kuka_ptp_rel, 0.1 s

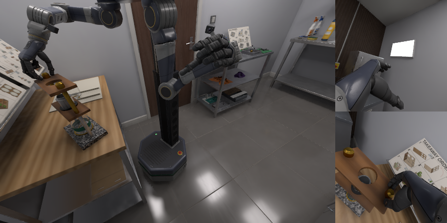R joints 50 96 -90 108 70 -60 46, 503 -136 1179, 0 0 -100, 94 33 0, 36, tips 16 22 125, 24 73 126, 6 73 125, -10 40 66, -22 39 60. L joints 88 11 20 113 101 -93 -11, 239 477 1281, 92 -28 -26, -38 -63 -67, 96, tips 15 12 123, 21 -106 124, 4 -106 125, -13 -107 122, -28 -104 102. Torso joints 745. Base. Camera 497 667 1385, -53 -58 -62, -71 70 -5

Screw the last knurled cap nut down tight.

R: PTP_REL {A1 0.07, A2 -0.02, A3 0.01, A4 -0.05, A5 0.05, A6 0.04, A7 -0.12}
R: GRIP(37.2)
R: SET_index({index_x -1.0, index_y -0.8, index_z -1.1})
